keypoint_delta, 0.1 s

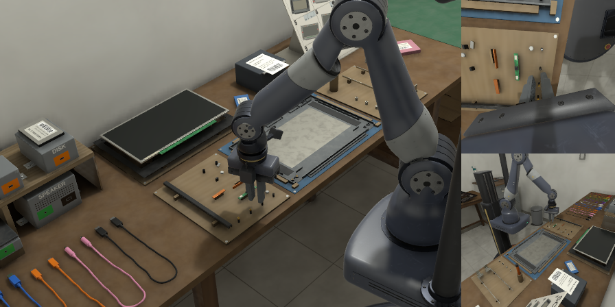R -7 973 1107, 2 100 4, 90 0 -43, 14. Camera 1816, -4 60 80, 100 7 0

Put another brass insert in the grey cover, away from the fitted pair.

R490503493495501489496501492
